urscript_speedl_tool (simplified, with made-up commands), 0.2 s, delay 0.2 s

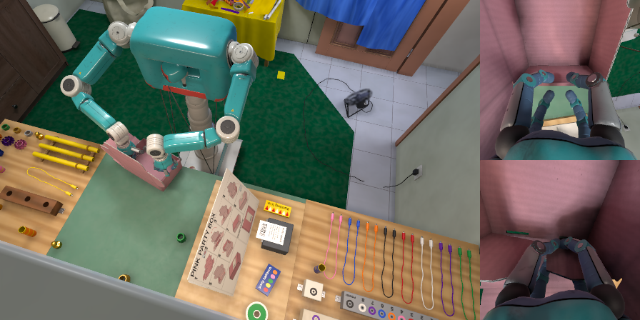R -527 1229 650, -3 99 -9, -91 -7 -40, 3, tips 0 -7 124, 6 0 122, 0 9 123, -7 0 123. L -321 1154 560, -1 100 1, -24 -1 97, 31, tips 0 22 123, 21 0 123, 0 -22 123, -22 0 123. Base. Camera 1253, 1 88 47, 100 -1 0

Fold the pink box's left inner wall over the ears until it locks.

right: speedl(in_tool([0.000, 0.000, 0.000, 0.00, 0.00, 0.00]), a=5)
right: rq_move(255)
right: set_thumb([0.000, 0.000, 0.000])
right: set_index([0.000, 0.000, 0.000])
right: set_middle([0.000, 0.000, 0.000])
right: set_ring([0.000, 0.000, 0.000])
left: speedl(in_tool([0.000, 0.000, 0.000, 0.00, 0.00, 0.00]), a=5)
left: rq_move(224)
left: set_thumb([0.000, -0.018, 0.000])
left: set_index([-0.013, 0.000, 0.000])
left: set_middle([0.000, 0.013, 0.000])
left: set_ring([0.014, 0.000, 0.000])
set_base([0.000, 0.000, 0.00])
